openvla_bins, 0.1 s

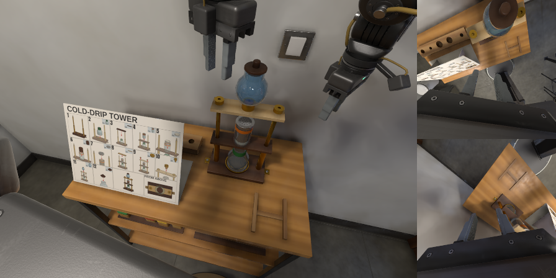R 313 -73 516, 0 65 76, -77 49 -42, 42. L 20 -142 399, 0 65 76, 67 56 -49, 36. Base. Head 21 49. Camera 692, 0 -65 -76

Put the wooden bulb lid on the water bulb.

done
